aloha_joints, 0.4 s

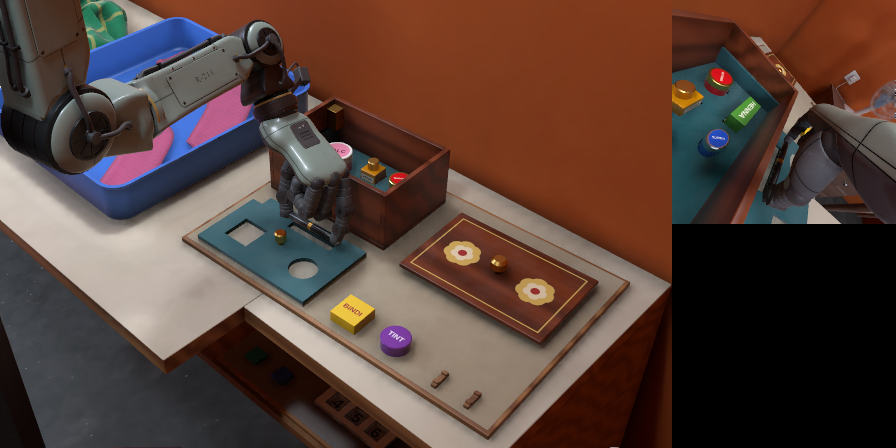R joints -25 -7 93 -37 -99 92, 392 8 52, -16 -7 -98, 31 -95 2, 54, tips 19 6 149, 20 104 150, 8 54 76, -14 52 68. Torso joints 834. Camera -92 -892 891, 39 67 -64, 86 -51 0
[-0.431, -0.128, 1.629, -0.648, -1.730, 1.600, 0.47, 0.019, 0.006, 0.149, 0.020, 0.104, 0.150, 0.008, 0.054, 0.076, -0.014, 0.052, 0.068, 0.834]

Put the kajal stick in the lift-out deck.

[-0.428, -0.125, 1.617, -0.638, -1.720, 1.604, 0.34, 0.021, 0.015, 0.149, 0.020, 0.096, 0.150, 0.008, 0.054, 0.076, -0.014, 0.052, 0.068, 0.834]
